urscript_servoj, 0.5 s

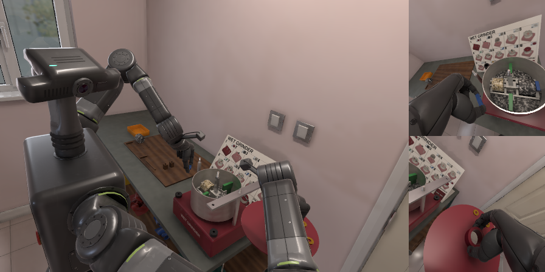R joints 126 76 -112 122 78 -71 47, 424 -326 342, 0 0 -100, 100 1 0, 41, tips 15 17 124, 24 73 125, 6 74 125, -10 43 56, -22 42 51. L joints 135 19 -125 125 86 -71 139, 393 80 301, 4 -16 -99, -80 -59 6, 15, tips 18 -26 124, 15 -68 125, 7 -45 63, -10 -43 56, -22 -42 51. Torso joints 382. Base. Camera -61 -550 812, 58 70 -43, 79 -60 8
servoj([2.2039, 1.3251, -1.9461, 2.1206, 1.3582, -1.2445, 0.8232]) # right
rq_move(145) # right
set_thumb([0.015, 0.017, 0.124]) # right
set_index([0.024, 0.073, 0.125]) # right
set_middle([0.006, 0.074, 0.125]) # right
set_ring([-0.010, 0.043, 0.056]) # right
set_little([-0.022, 0.042, 0.051]) # right
servoj([2.3623, 0.3320, -2.1840, 2.1808, 1.4977, -1.2330, 2.4190]) # left
rq_move(215) # left
set_thumb([0.018, -0.026, 0.124]) # left
set_index([0.015, -0.068, 0.125]) # left
set_middle([0.007, -0.045, 0.063]) # left
set_ring([-0.010, -0.043, 0.056]) # left
set_little([-0.022, -0.042, 0.051]) # left
set_torso([0.382])
set_base([0.000, 0.000, 0.0000])

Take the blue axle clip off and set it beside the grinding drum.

servoj([2.2045, 1.3223, -1.9453, 2.1226, 1.3576, -1.2457, 0.8274]) # right
rq_move(185) # right
set_thumb([0.017, 0.047, 0.117]) # right
set_index([0.022, 0.058, 0.122]) # right
set_middle([0.006, 0.059, 0.121]) # right
set_ring([-0.011, 0.043, 0.056]) # right
set_little([-0.022, 0.042, 0.050]) # right
servoj([2.0974, 0.2225, -2.1373, 2.1083, 1.4722, -1.4512, 2.8321]) # left
rq_move(254) # left
set_thumb([0.020, -0.064, 0.107]) # left
set_index([0.022, -0.027, 0.105]) # left
set_middle([0.007, -0.044, 0.064]) # left
set_ring([-0.011, -0.042, 0.056]) # left
set_base([0.000, 0.000, -0.0002])
